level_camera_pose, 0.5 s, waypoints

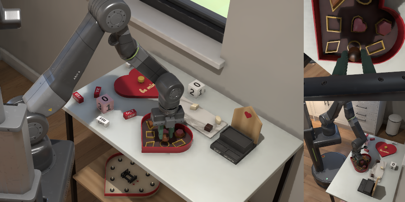R 124 1300 1316, 0 100 0, 97 0 23, 26. Base. Camera 1360, 4 65 76, 100 -6 0
R531825579500600500597500523026 B500500500

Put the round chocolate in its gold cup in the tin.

R531830579500600500597500524020
